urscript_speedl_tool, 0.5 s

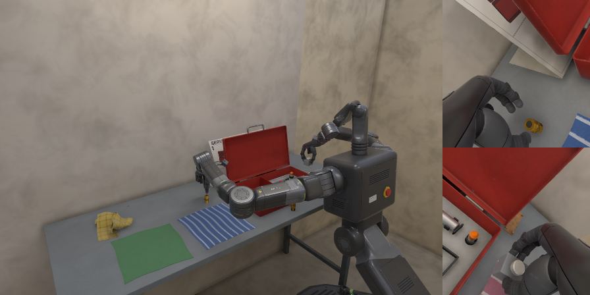R 490 654 1591, 0 100 0, -63 0 78, 29, tips 15 24 124, 24 68 126, 7 68 125, -10 42 56, -22 42 51. L -80 701 1346, 0 100 -1, 7 -1 -100, 38, tips 15 -20 124, 24 -73 125, 6 -73 125, -10 -41 66, -21 -39 60. Base. Camera 782, 0 34 94, 100 1 0

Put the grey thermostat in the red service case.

speedl(in_tool([0.154, -0.031, 0.032, -0.01, 0.00, 0.21]), a=5) # right
rq_move(217) # right
set_thumb([0.000, 0.000, 0.000]) # right
set_index([0.000, 0.000, 0.000]) # right
set_middle([0.000, 0.000, 0.000]) # right
set_ring([0.000, 0.000, 0.000]) # right
set_little([0.000, 0.000, 0.000]) # right
speedl(in_tool([-0.001, 0.000, 0.001, 0.00, 0.00, 0.00]), a=5) # left
rq_move(154) # left
set_thumb([0.000, 0.000, 0.000]) # left
set_index([0.000, 0.000, 0.000]) # left
set_middle([0.000, 0.000, 0.000]) # left
set_ring([0.000, 0.000, 0.000]) # left
set_little([0.000, 0.000, 0.000]) # left
set_base([0.000, 0.000, 0.000])
